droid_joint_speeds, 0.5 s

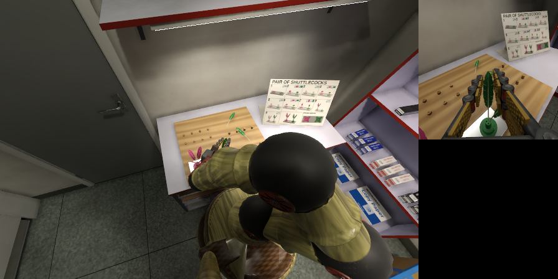R joints -36 -34 75 119 -88 67 -24, 394 -52 202, 62 -69 -38, -73 -68 4, 21. Torso joints 241. Camera 37 168 898, 49 -19 -85, -35 -94 0

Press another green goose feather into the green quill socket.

[0.00, -0.07, 0.11, -0.06, 0.01, 0.00, -0.02, 0.88, 0.000]
